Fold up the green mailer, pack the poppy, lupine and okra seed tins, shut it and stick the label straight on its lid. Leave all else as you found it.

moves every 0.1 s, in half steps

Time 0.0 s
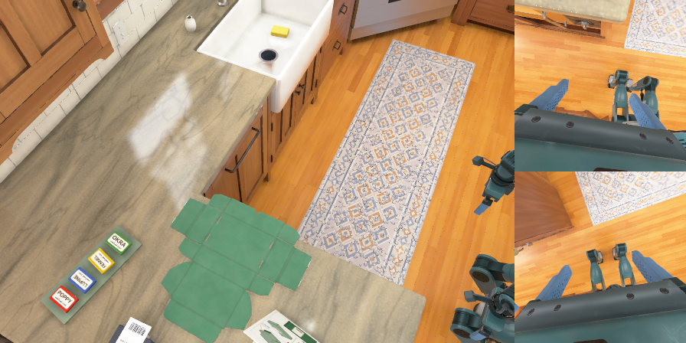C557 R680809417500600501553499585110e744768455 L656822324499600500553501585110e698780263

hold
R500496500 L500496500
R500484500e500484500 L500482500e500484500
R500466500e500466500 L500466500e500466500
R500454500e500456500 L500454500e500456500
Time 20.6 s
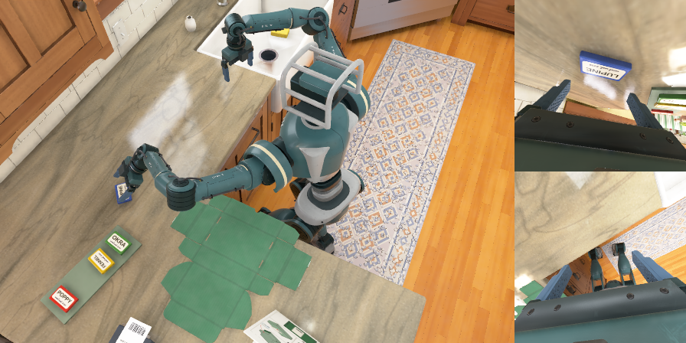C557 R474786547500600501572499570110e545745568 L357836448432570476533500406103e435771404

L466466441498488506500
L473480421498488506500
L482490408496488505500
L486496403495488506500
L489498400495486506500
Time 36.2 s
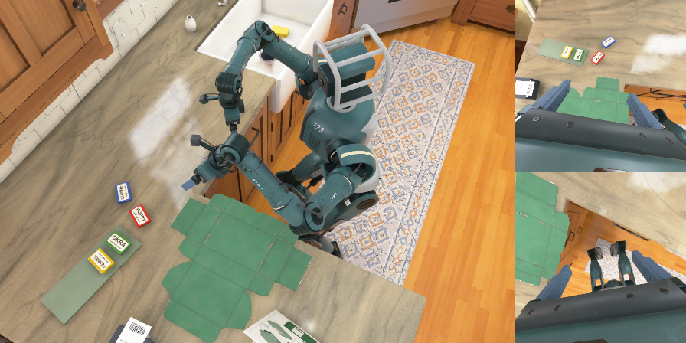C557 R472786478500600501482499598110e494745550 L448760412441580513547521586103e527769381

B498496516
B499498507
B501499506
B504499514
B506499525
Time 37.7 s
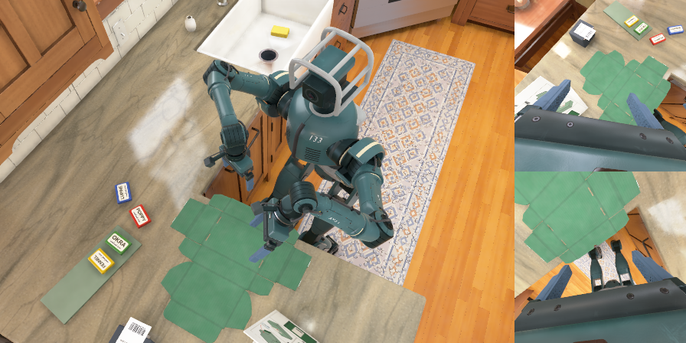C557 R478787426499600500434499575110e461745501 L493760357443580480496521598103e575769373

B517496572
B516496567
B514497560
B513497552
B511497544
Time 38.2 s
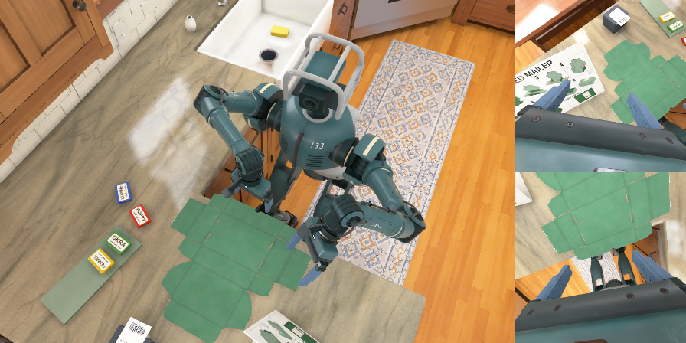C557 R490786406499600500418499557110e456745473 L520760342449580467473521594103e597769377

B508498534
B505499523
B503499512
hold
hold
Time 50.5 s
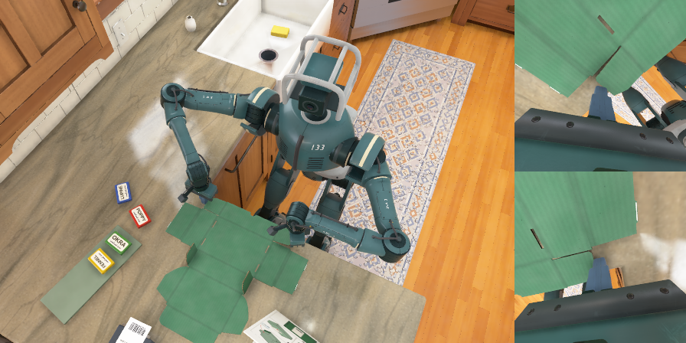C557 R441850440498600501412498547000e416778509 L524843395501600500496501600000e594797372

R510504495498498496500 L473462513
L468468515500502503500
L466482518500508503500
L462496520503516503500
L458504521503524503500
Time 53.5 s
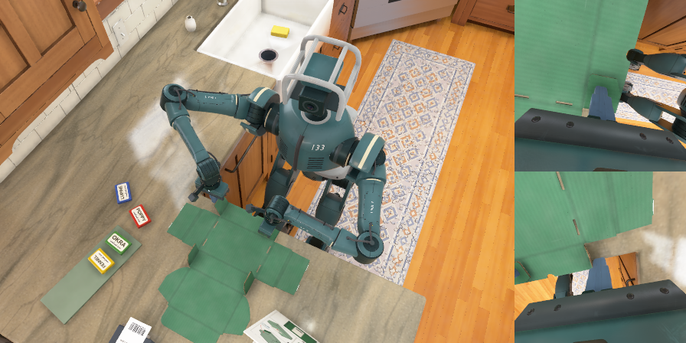C557 R454837434500600500411499546000e419771500 L499848408483598508547500588000e576803373

R541504477497500492500e507492474
R542508476492500485500e502502483
R538518478490500484500e498510487
R537526479490500484500
R529534482492500485500
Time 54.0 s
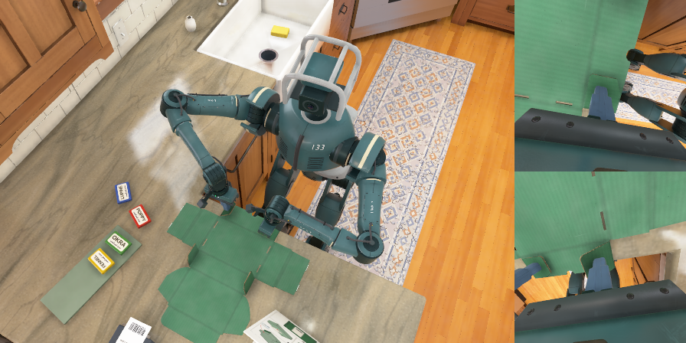C557 R465841428512599494412514546000e419772495 L499848408483598508547500588000e576803373

R520536489495500488500
R511534494495500493500
R507528495
R503516500
R500506500
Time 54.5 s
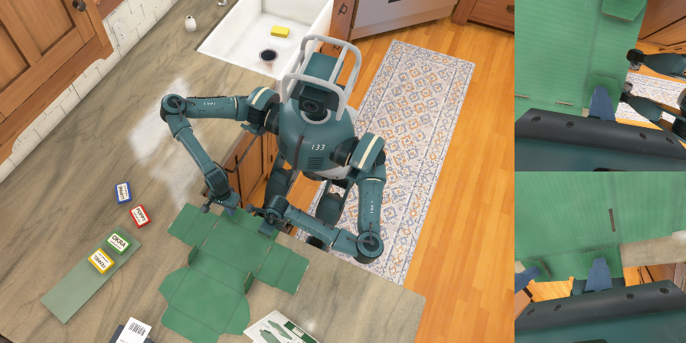C557 R467848426516598491413519545000e418776493 L499848408483598508547500588000e576803373

hold
hold
R507480495500500494500 L493478502498498496500
R514456491496500489500 L487446499495498490500
R517446483492500488500 L483430483493500486500
R519452475493500486500 L479436463492500485500
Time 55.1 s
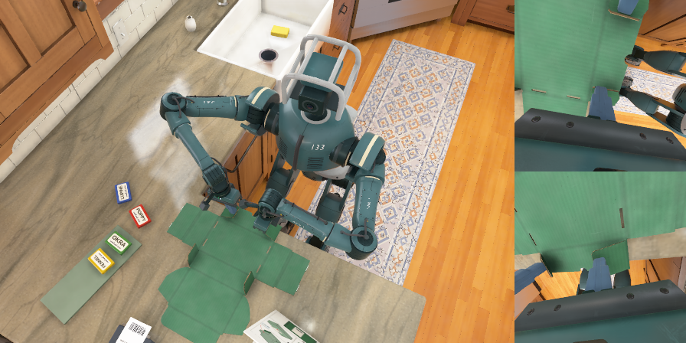C557 R470839424524596487415527544000e418775494 L496837406491600505546500589000e570797374

R520472456493500486500e507494480 L473450437493500486500
R520494443493500486500 L469468417492498488540
R521504433492500485500 L469480407495498490540
R521510431492500485500 L474488405497500495540e479482509
R521512431491500486500 L478492401498500499540e486484507
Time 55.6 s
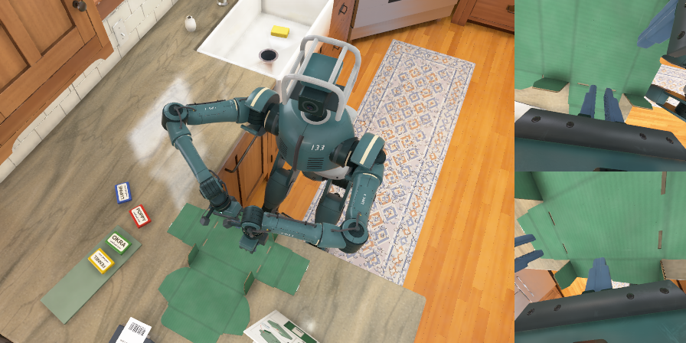C557 R476838407537591481419541542000e420777485 L489829382501600501546499589020e562789377

R521514431491500486500 L479496399499500502540
R521514431492500485500 L479502402499500502540
R520516435493500486500 L480510411497500500540
R515522447492500488500 L486526434497500500537
R512530462492500491500 L491542455
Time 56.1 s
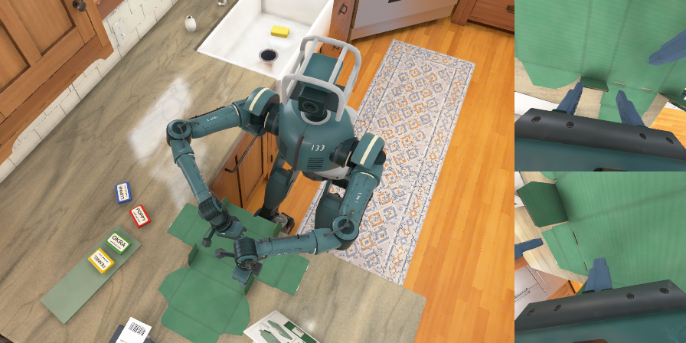C557 R481843390548584476425554539000e424786472 L485833360501600501546499589065e556789380

R507534480494500492500e503522487 L496556478
R502534491 L500560494499500502500
R501526498 L502550504
R500518500 L503536505
L505518510
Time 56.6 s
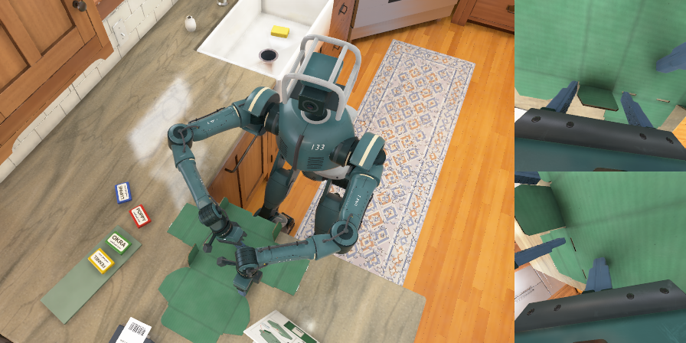C557 R482848388551582473427558537000e424790471 L485845359500600500546500589079e556796379

L506506511
L506502508
R500516500
hold
hold
L502500507
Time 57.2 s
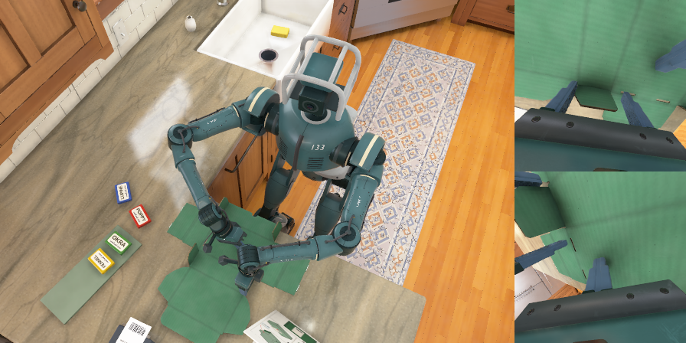C557 R482848388551582474427558537000e424790471 L486845360499600499545502589081e558797378

L502494510
L504484514
L507476517e504482498
L510470522
L513468530
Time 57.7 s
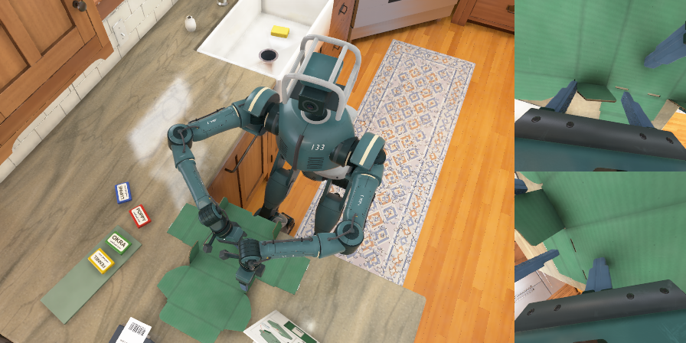C557 R482848388551582474427558537000e424790471 L487839363499600498545502589081e560793377

L520472538
L521474542
L523482547
L523490547504500498495
L523500544
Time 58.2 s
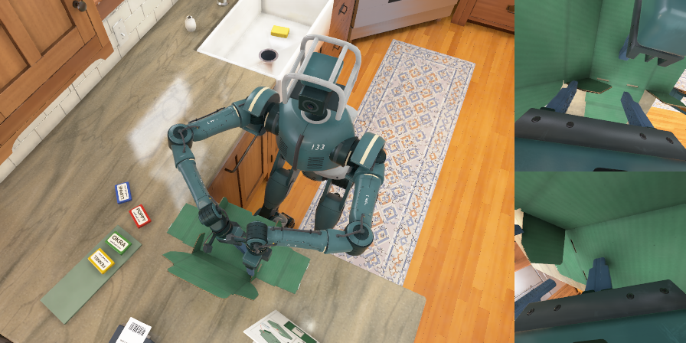C557 R482848388551582474427558537000e424790471 L492832373499600498545502589076e566791375

L521508542505502497492
L521514540
R499514502 L518518534e514502496
R499498504503494508500 L511518520e504502498
R501482511505488515500 L503516508
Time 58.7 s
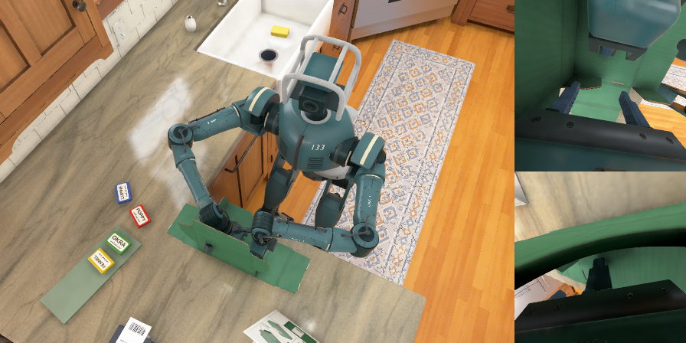C557 R482847389549584476424554535000e425789470 L496834381499600499546502589072e570791374

R510472528506486518500 L503516503
R522472545504484520500 L502514501
R534486564504482522500 L500514500503500497500
R541496578506482521500
R544500586506482521500e508456509
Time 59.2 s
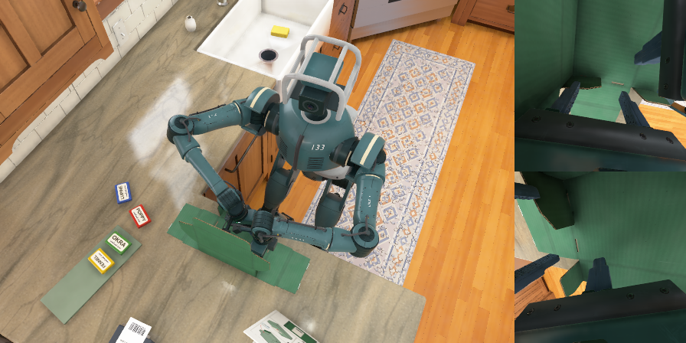C557 R491843406534593486410537524000e426779471 L496834381499600498546502589072e570792374

R544502586506482521500e513454503 L500512500505498497500
R547502583506482521500e518460494 L496510502512486495500
R547502580506482521500e525460487 L492508503518474492500
R552504562506482521500e542460467 L490508505518468492500
R559506536507482519500e559468445 L492508503517468493500
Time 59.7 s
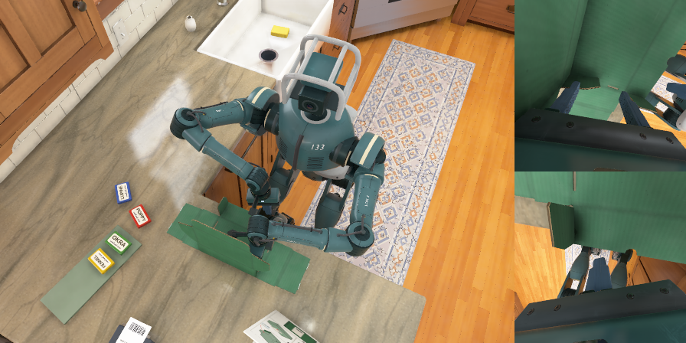C557 R504843426516599495402516509000e433767468 L494833382501600507528493596072e567792375

R564510500507482519500e577478427 L493510502512468495500
R561514473506482521500 L492510503510468495500
R543524466504486517500 L496512502508480497500
R520530467504488511500 L499512502507492498500
R504528477502492507500
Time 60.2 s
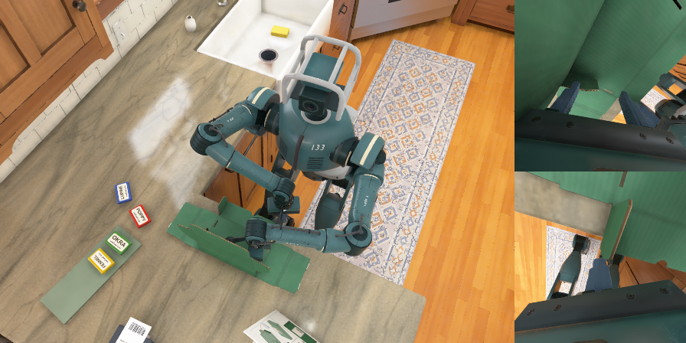C557 R515849420500600500400500495000e451765451 L492833382501599511511489599072e565792376

R499522486
R498512493
R498504499
hold
hold
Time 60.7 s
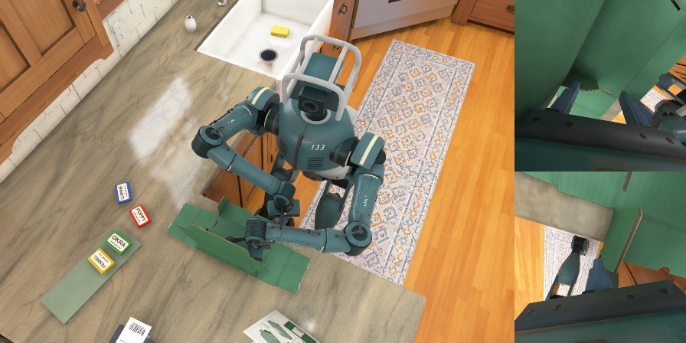C557 R515851419500600500400500495000e453767449 L492833382501599511511489599072e565792376

R492500491500498500500 L506512508
R488498484500496500500 L511512515
R492498488
R494494489
R495488490
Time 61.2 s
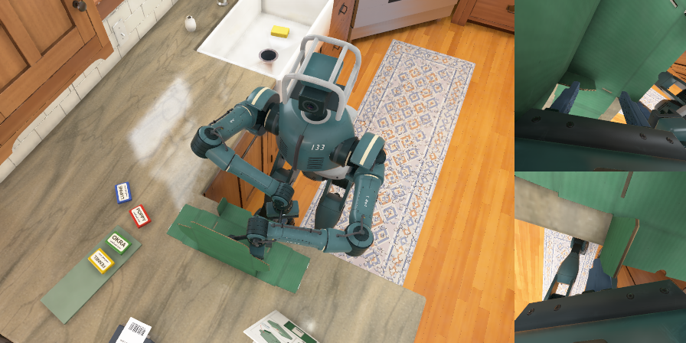C557 R514850418500600501400500493000e452768450 L493833383500599510511490599073e566792375

R495484490496500502500 L503512505
R494478489486500507500
R493472486477500512500
R493470483471500515500e522448517
R491468479467500516500
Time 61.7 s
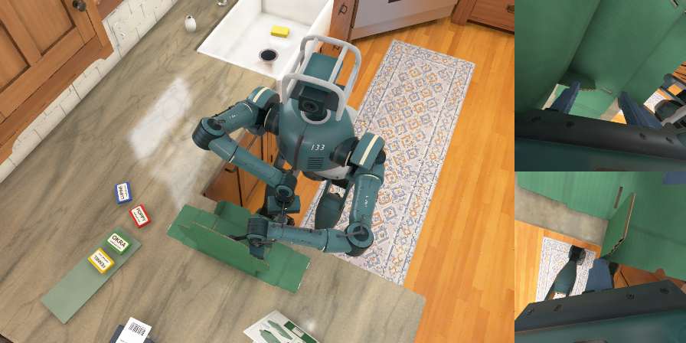C557 R513844416492598485401491494000e454760452 L493833383500599510511490599073e566792375

R490470475464500517500
R488474474464500517500
R487480470466500518500
R485486466467500516500
R482490463467500516500
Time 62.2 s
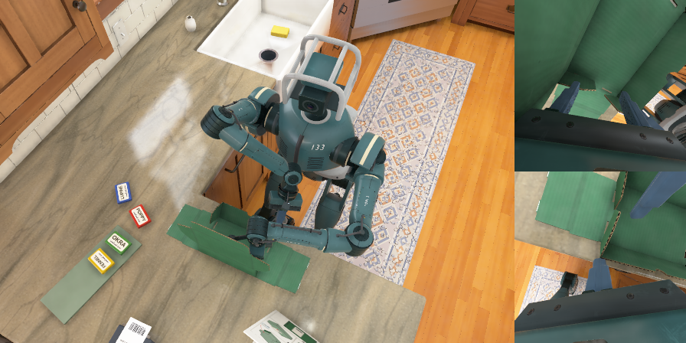C557 R510839410478587455403475499000e462750456 L493833384500599510511490599073e566792375

R480492462468500515500
R481498464471500515500e536488495
R482500466473500513500 L503512505505502497500
R485504474484500510500 L509512505505514497500
R490504481 L513512503505528497500
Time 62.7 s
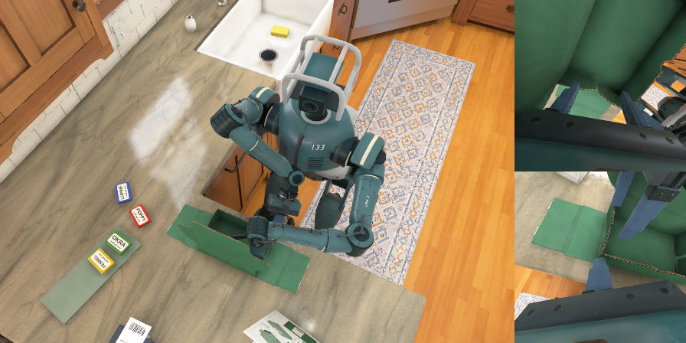C557 R506838402470572438406465505000e470747454 L494833383501599510518490598073e566792375

R494504489 L517512502505534497500
L516512500505536497500
L514514499501532498500
L513516501497526500500
L507520501492516503500
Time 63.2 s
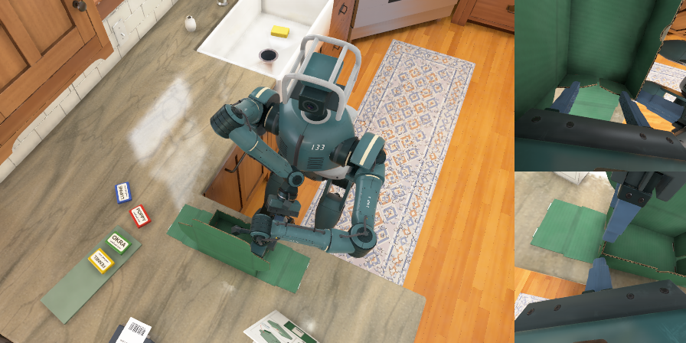C557 R506838402470572438406465505000e470747454 L497834383502600505544495589072e569793375

L503524503488506505500
hold
L502520504501500498500
hold
hold
